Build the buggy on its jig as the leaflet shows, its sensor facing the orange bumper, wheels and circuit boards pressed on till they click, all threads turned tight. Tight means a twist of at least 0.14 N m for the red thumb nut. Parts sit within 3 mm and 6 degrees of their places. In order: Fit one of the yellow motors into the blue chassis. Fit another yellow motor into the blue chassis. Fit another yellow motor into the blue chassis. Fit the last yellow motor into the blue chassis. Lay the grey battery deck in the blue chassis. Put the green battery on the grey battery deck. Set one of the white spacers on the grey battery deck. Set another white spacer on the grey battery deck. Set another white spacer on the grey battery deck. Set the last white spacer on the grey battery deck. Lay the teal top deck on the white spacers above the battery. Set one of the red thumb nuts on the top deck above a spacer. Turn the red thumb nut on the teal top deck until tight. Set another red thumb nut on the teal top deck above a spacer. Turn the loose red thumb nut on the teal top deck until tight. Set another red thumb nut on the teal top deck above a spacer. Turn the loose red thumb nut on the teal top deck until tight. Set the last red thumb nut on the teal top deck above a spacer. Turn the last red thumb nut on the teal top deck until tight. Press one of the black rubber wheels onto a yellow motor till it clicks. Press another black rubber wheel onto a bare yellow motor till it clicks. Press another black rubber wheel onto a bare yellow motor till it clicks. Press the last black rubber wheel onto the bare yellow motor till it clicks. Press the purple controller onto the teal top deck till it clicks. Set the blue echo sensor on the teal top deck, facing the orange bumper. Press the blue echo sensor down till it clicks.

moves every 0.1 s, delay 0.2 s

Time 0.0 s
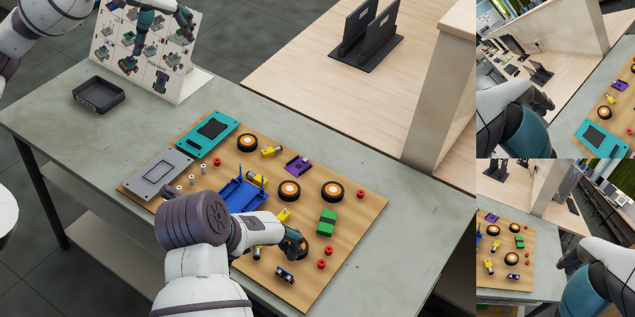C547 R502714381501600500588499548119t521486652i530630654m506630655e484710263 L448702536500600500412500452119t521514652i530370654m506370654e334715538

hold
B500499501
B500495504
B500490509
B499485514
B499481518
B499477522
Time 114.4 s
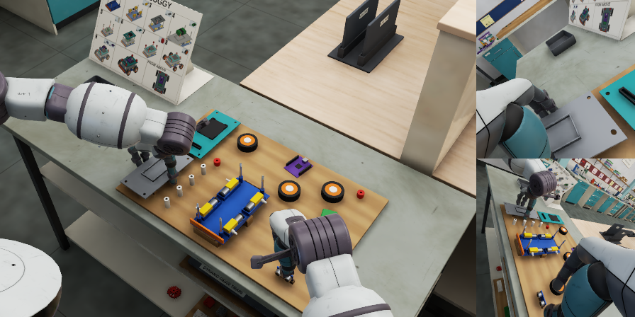C547 R517736396500600500487500599013t522534653i523582655m509554593e545719265 L439781499499600500579501439095t521498654i534384655m509383655e351700480

L502468499500504501500
L506471497500510500500e496484495
L509477494500516500500e494485495
L513485492500523500500e492488496
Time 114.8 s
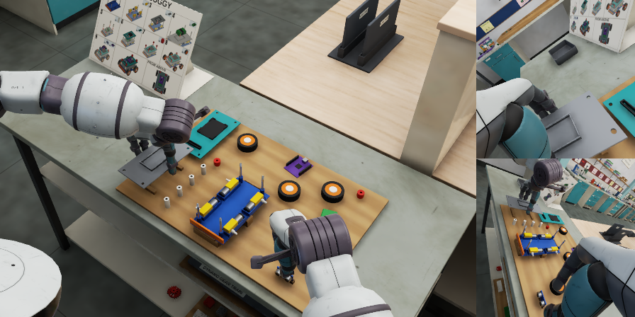C547 R517736396500600500487500599013t522534653i523582655m509554593e545719265 L440769499499600500577501436095t522499654i533384655m509383655e350696479

L515492490500528500500
L517494490500530499500
L517496489500530499500
L517496489500531499500
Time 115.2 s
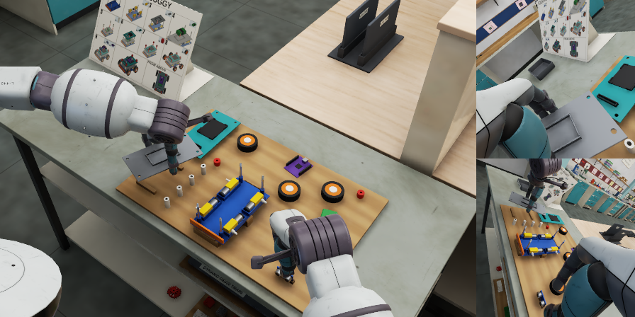C547 R517736396499600500487500599013t522534653i523582655m509554593e545719265 L447763494498600501545501411095t522499654i533384655m509383655e347691478

L517496489500531499500e483513504
L517496489500531499500e483524507
L516497489499531499500e483527507
L516497490499531499500
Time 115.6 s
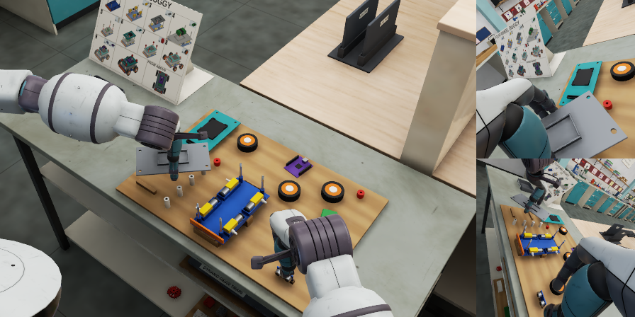C547 R517736396499600500487500599013t522534653i523582655m509554593e545719265 L454761490499600501502502400095t522499654i533384655m509383655e341696479

L517496490499531499500
L518495489500532499500
L518495488499533499500e487506500
L519496488499534498500t500485501m500505500e488506500
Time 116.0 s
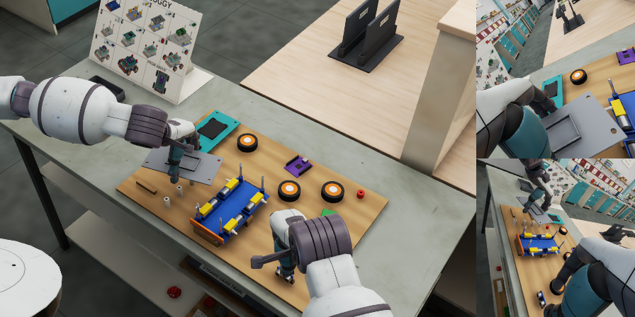C547 R517736396500600500487500599013t522534653i523582655m509554593e545719265 L460760486498600501463500407095t522499654i533384655m509383655e337701480

L519496488499534498500e492509501
L519496488499534499500e496510502
L518497488499532499500e500509502
L518496489499531499500
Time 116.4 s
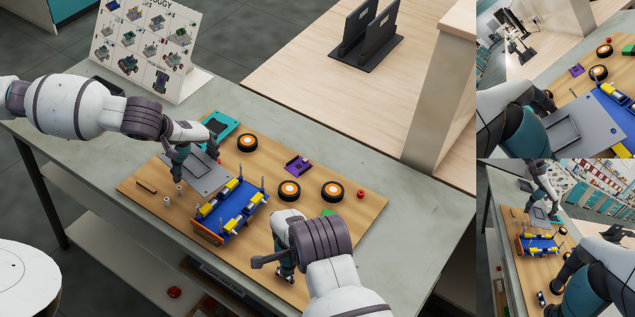C547 R517736396500600500487500599013t522534653i523582655m509554593e545719265 L468758481499600502423500436095t522499654i533384655m509383655e333703480

L517497489498531499500
L518496490498531499500
L518496489499531499500e516512504
L518496489499531500500e521512504
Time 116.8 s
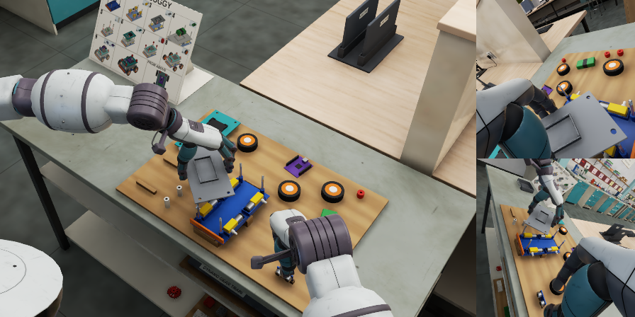C547 R517736396500600500487500599013t522534653i523582655m509554593e546719265 L476756476500600501403500476095t522499654i533384655m509383655e335707481

L518496489499531500500e526514504
L518498489498531500500e529514503
L518497489498530500500
L516496490499527500500
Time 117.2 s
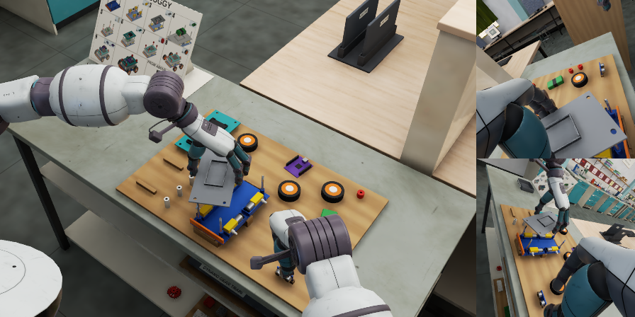C547 R517736396500600500487500599013t522534653i523582655m509554593e546719265 L484755471500600501404500527095t522499654i533384655m509383655e347714483

L513500490499523500500
L510505494500516500500
L506513497500510500500
L502517498500505501500
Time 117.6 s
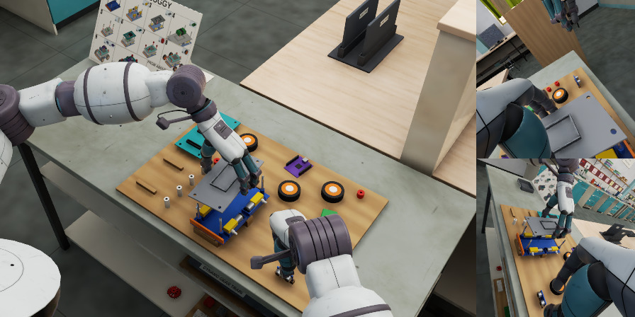C547 R518736396500600500487500599013t522534653i523582655m509554593e545718265 L490755467501600500418501557095t522499654i533384655m509383655e359719483

L501516499e501504500
L500510500e499500500
hold
hold
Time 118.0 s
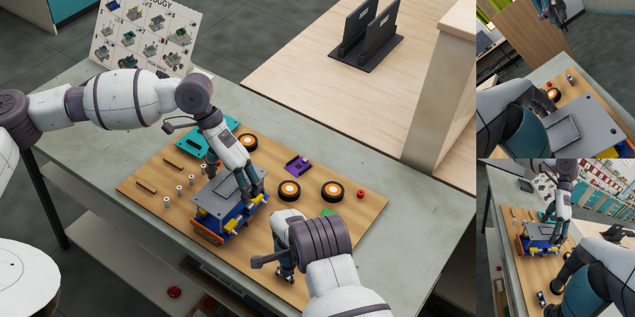C547 R517736396500600500487500599013t522534653i523582655m509554593e545718265 L490761466500600500421500561095t522499654i533384655m509383655e361721484

Lt499486501
L501499500
L502499498499500500500
L503498496498500500500
L502499496
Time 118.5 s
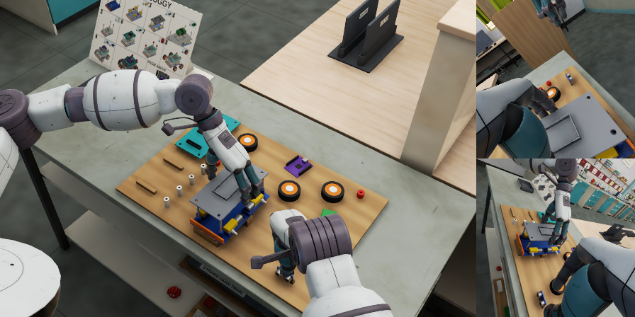C547 R517736396500600500487500599013t522534653i523582655m509554593e545718265 L490761466500600500421500561095t521499654i533384655m509383655e361721484

L501499498
hold
hold
L500500500500499501500t502485501
